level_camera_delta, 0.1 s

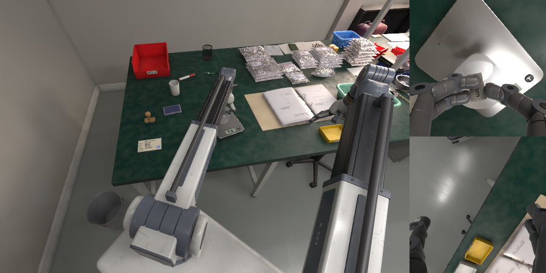R 481 557 449, 0 100 0, -64 0 77, 126, tips 0 -75 146, 12 74 147, -12 74 147. L 108 751 747, 0 100 0, 90 0 -43, 8, tips 0 16 130, 12 -4 130, -12 -15 131. Camera 838, 0 79 61, 100 0 0

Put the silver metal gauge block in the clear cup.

R500500500 L500506500500500500492t500498499i500500500m500504498
